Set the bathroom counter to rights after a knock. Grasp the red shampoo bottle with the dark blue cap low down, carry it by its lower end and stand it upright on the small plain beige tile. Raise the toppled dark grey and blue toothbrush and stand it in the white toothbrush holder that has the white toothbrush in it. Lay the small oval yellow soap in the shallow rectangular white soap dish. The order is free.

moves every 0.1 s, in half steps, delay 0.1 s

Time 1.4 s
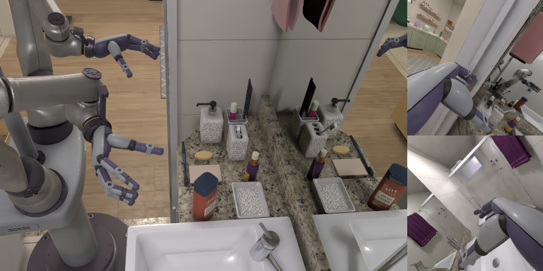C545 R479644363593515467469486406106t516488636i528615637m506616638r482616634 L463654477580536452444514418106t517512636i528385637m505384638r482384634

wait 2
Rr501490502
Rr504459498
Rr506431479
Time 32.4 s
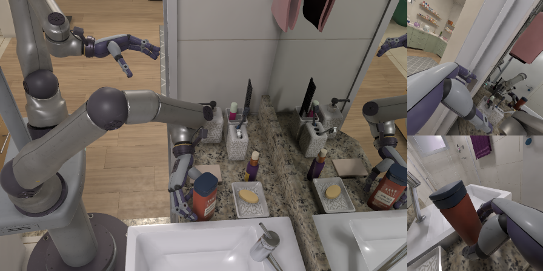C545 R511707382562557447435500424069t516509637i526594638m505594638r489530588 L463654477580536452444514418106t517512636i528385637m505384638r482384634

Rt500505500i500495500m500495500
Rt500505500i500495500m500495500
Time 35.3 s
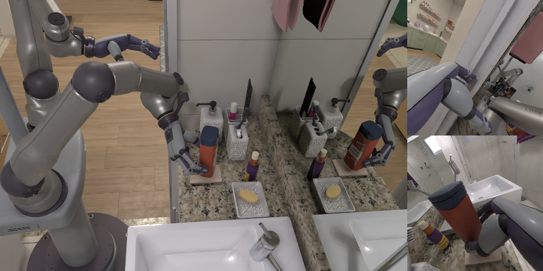C545 R513701418580557483479500402051t516519637i526586638m505586638r489528572 L463654477580536452444514418106t517512636i528385637m506384638r482384634

R496498506
R499498503
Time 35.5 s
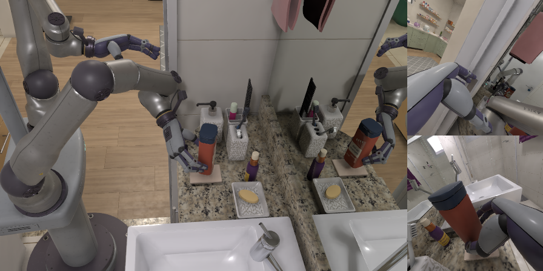C545 R512701420580557484481500402051t516519637i526586638m505586638r489528572 L463654477580536452444514418106t517512636i528385637m506384638r482384634

hold
hold
R499506498
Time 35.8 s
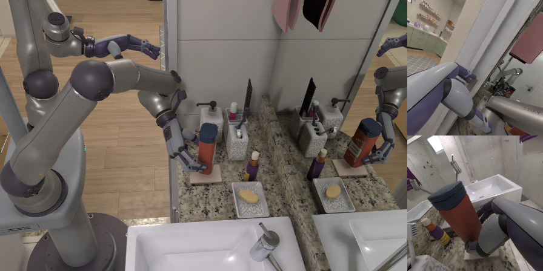C545 R512701420580557485481500402051t516519637i526586638m506586638r489528572 L463654477580536452444514418106t517512636i528385637m506384638r482384634

R499512498
R500520500
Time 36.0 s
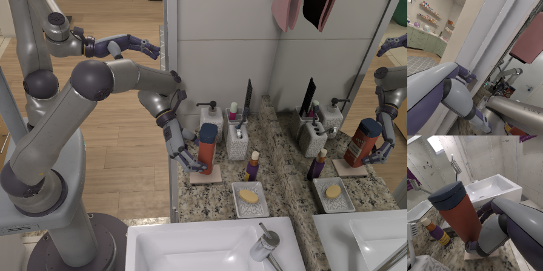C545 R512702420580557485481500402051t516519637i526586638m505586638r489528572 L463654477580536452444514418106t517512636i528385637m506384638r482384634

R500526500
R500526500
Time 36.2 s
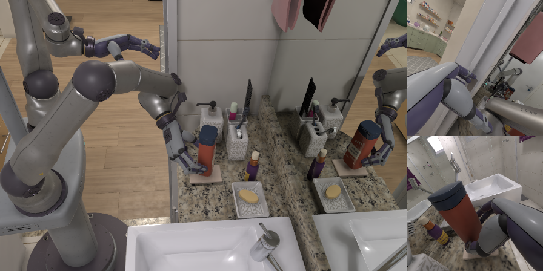C545 R512704420580557484481500402051t516519637i526586638m506586638r489528572 L463654477580536452444514418106t517512636i528385637m506384638r482384634

R500522500
R500514500
